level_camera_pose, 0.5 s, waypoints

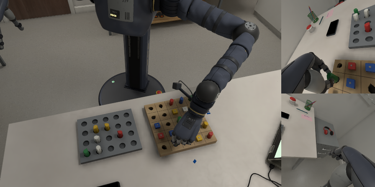R -472 463 638, 0 100 0, -30 0 -95, 96, tips 15 -12 123, 21 106 124, 4 106 125, -13 107 122, -28 104 102. L 148 712 353, -1 100 1, 60 0 80, 3, tips 15 -35 124, 15 -62 125, 7 -45 63, -10 -42 56, -22 -42 51. Camera 1526, 1 78 63, 100 -1 0
R382616409500600500470500405096t500500500i500500500m500500500r500500500l500500500 L537678338499600501560500580003t500500500i500500500m500500500r500500500l500500500

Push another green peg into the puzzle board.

L537679338497600495560506580000t502487496i502513496l501500500
